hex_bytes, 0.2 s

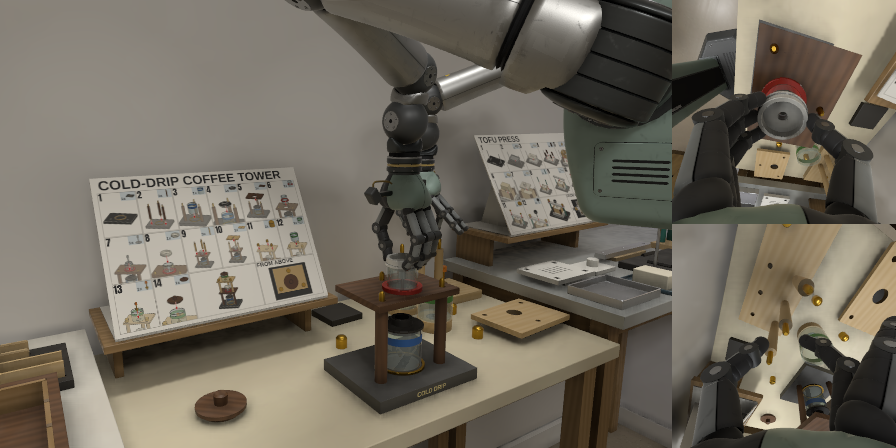R 207 263 1229, 0 100 0, 88 0 -47, 35, tips 0 -27 145, 23 103 129, 0 25 146, -23 102 129. L 116 233 873, 0 100 0, -67 0 74, 52, tips 0 34 145, 23 -28 146, 0 -36 147, -23 -28 146. Base. Camera 466, 0 20 98, 100 1 0

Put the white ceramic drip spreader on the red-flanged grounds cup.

802816902800800800BC580080F8018008008008007F28018008008007FF8087FA800800800B2A8008708138007EA8068007838128007F2804800800800
